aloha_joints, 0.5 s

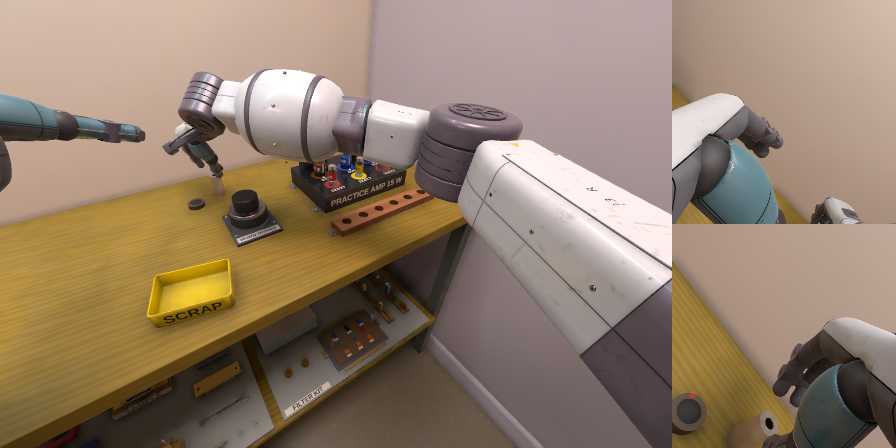R joints 126 13 -87 72 50 -54 32, 992 134 95, 34 -9 -93, 79 56 24, 42, tips 21 27 154, 34 89 155, 9 89 154. L joints 91 49 -34 144 15 -106 134, 690 210 298, 85 -40 -34, -44 -90 -5, 119, tips 21 13 152, 30 -130 154, 6 -130 154. Torso joints 274. Base. Head -14 38. Camera 263 -21 416, 77 -20 -61, -25 -97 0
[1.597, 0.848, -0.600, 2.510, 0.264, -1.854, 2.330, 1.00, 0.021, 0.013, 0.152, 0.030, -0.130, 0.154, 0.006, -0.130, 0.154, 2.199, 0.230, -1.514, 1.254, 0.874, -0.946, 0.553, 0.35, 0.021, 0.027, 0.154, 0.034, 0.089, 0.155, 0.009, 0.089, 0.154, 0.274, 0.000, 0.000, 0.000, -0.252, 0.660]

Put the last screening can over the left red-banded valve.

[1.595, 0.849, -0.599, 2.509, 0.264, -1.852, 2.331, 1.00, 0.021, 0.013, 0.152, 0.030, -0.130, 0.154, 0.006, -0.130, 0.154, 2.187, 0.220, -1.513, 1.224, 0.872, -0.925, 0.541, 0.35, 0.021, 0.027, 0.154, 0.034, 0.089, 0.154, 0.009, 0.089, 0.154, 0.274, 0.000, 0.000, 0.000, -0.252, 0.659]
